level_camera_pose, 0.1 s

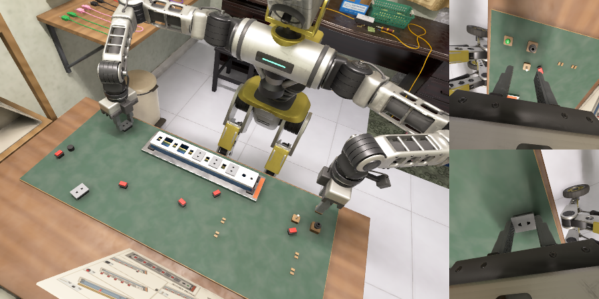R -273 695 642, 0 100 0, 57 0 82, 39. L 323 596 325, 0 100 0, -41 0 -91, 40. Base. Camera 728, 8 78 62, 99 -11 0
R432674411500600500557500582039 L581649331500600500459500409040 B500500500

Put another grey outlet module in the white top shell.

R433669410500600500556500583001
